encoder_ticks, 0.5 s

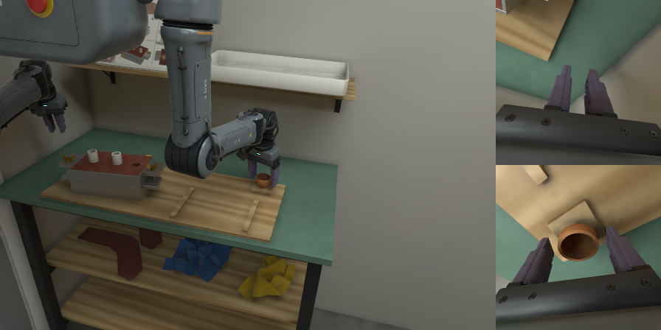R joints -6 -1 11 94 5 -78 6, 412 -338 58, 14 -6 -99, 38 93 0, 74. L joints -23 -8 14 123 15 -82 -13, 334 348 160, 28 9 -96, -32 95 0, 22. Torso joints 772. Base. Camera -598 -504 651, 86 19 -47, 24 -97 5
1974,2042,2176,3112,2100,1156,2121,74,1789,1957,2212,3453,2224,1115,1895,22,772,0,0,2048

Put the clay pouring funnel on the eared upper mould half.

1974,2042,2176,3112,2099,1156,2121,40,1789,1957,2212,3453,2224,1115,1895,22,772,0,0,2048
